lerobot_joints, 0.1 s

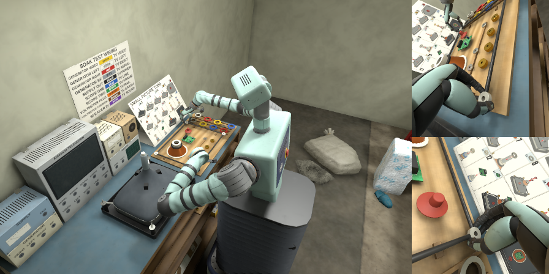R joints 42 51 -17 64 93 -71 -13, 609 -399 816, 0 0 -100, 87 50 0, 17, tips 13 25 104, 20 54 105, 5 53 105. L joints 57 30 -70 121 53 -86 74, 362 -46 816, -1 -1 -100, -67 74 0, 9, tips 13 -24 104, 13 -54 105, 5 -37 58. Torso joints 223. Base. Camera -99 873 1868, 32 -71 -63, -91 -41 0
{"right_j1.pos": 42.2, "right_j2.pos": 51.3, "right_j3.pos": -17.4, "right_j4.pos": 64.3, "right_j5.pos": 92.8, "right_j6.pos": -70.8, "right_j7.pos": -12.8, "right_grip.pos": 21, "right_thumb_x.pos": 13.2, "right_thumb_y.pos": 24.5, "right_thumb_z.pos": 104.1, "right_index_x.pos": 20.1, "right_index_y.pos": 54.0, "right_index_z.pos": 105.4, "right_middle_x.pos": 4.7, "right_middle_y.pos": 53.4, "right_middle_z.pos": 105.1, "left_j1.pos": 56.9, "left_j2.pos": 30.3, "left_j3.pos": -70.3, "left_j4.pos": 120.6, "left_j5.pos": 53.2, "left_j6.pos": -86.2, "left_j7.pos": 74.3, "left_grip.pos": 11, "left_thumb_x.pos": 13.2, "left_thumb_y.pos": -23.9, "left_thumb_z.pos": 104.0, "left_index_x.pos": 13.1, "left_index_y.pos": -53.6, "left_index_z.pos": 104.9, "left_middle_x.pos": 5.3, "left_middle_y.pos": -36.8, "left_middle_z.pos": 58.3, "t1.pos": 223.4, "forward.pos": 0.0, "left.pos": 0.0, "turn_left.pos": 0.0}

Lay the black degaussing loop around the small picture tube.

{"right_j1.pos": 43.8, "right_j2.pos": 54.7, "right_j3.pos": -17.3, "right_j4.pos": 68.7, "right_j5.pos": 95.2, "right_j6.pos": -75.2, "right_j7.pos": -7.0, "right_grip.pos": 2, "right_thumb_x.pos": 14.2, "right_thumb_y.pos": 40.6, "right_thumb_z.pos": 99.1, "right_index_x.pos": 19.1, "right_index_y.pos": 45.0, "right_index_z.pos": 102.4, "right_middle_x.pos": 5.0, "right_middle_y.pos": 47.1, "right_middle_z.pos": 102.8, "left_j1.pos": 61.1, "left_j2.pos": 31.3, "left_j3.pos": -67.3, "left_j4.pos": 124.7, "left_j5.pos": 60.9, "left_j6.pos": -92.0, "left_j7.pos": 78.0, "left_grip.pos": 0, "left_thumb_x.pos": 13.2, "left_thumb_y.pos": -32.9, "left_thumb_z.pos": 102.0, "left_index_x.pos": 13.9, "left_index_y.pos": -45.4, "left_index_z.pos": 102.7, "left_middle_x.pos": 5.3, "left_middle_y.pos": -36.8, "left_middle_z.pos": 55.3, "t1.pos": 223.6, "forward.pos": 0.0, "left.pos": 0.1, "turn_left.pos": 0.0}
